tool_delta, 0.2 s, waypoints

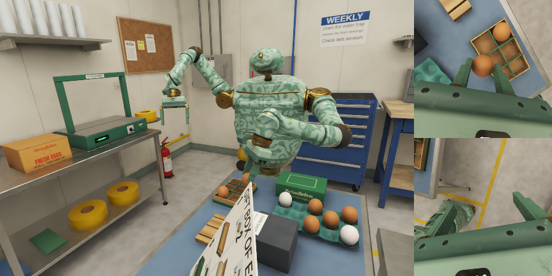R -172 255 1057, -1 94 -33, -100 0 5, 110. L 126 390 726, -35 94 -6, -18 -1 98, 41. Base. Camera 501, -2 31 95, 100 6 0

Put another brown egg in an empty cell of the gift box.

R500500500 L516500513500500500498 B500500500
